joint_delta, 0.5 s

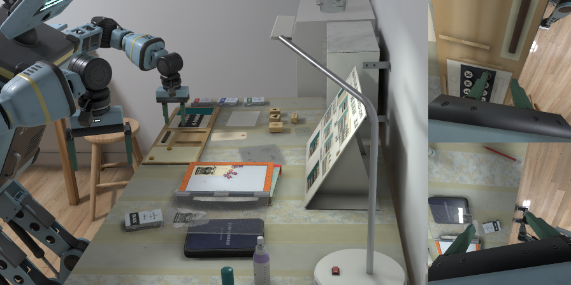R joints 140 66 -94 115 -76 101 -61, 437 -337 253, -2 -2 -100, -94 -35 2, 110. L joints 120 86 -109 114 83 -74 -61, 389 469 35, -1 0 -100, -100 -1 1, 50. Torso joints 374. Base. Camera 936 -1486 808, -19 90 -40, 98 17 -7

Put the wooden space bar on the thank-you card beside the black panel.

R500500500500500500500501 L505497524529508471658548 B500500500
